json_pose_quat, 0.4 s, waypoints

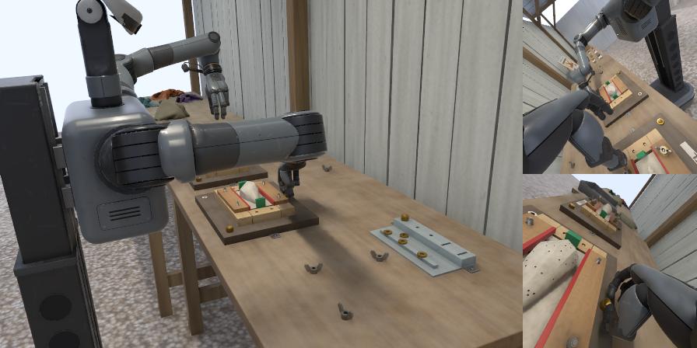R 526 200 33, 1 0 -100, 24 97 0, 2, tips 18 33 107, 25 60 109, 6 44 75, -13 40 67. L 415 539 243, 1 0 -100, 0 100 0, 71, tips 16 -3 123, 27 -90 125, 6 -90 125, -13 -40 66. Base. Camera 23 -981 542, 32 89 -32, 93 -36 -6
{"right": {"position": [0.526, 0.200, 0.033], "rotation": [0.004, 0.120, 0.993, 0.001], "gripper": 0.002, "thumb": [0.018, 0.033, 0.107], "index": [0.025, 0.060, 0.109], "middle": [0.006, 0.044, 0.075], "ring": [-0.013, 0.040, 0.067]}, "left": {"position": [0.415, 0.539, 0.243], "rotation": [0.003, -0.002, 1.000, 0.000], "gripper": 0.071, "thumb": [0.016, -0.003, 0.123], "index": [0.027, -0.090, 0.125], "middle": [0.006, -0.090, 0.125], "ring": [-0.013, -0.040, 0.066]}, "base": [0.000, 0.000, 0.000]}

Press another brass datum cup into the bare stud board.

{"right": {"position": [0.526, 0.199, 0.013], "rotation": [0.002, 0.120, 0.993, 0.001], "gripper": 0.000, "thumb": [0.019, 0.043, 0.103], "index": [0.024, 0.050, 0.104], "middle": [0.006, 0.043, 0.072], "ring": [-0.013, 0.040, 0.064]}, "left": {"position": [0.416, 0.539, 0.242], "index": [0.028, -0.090, 0.125]}}
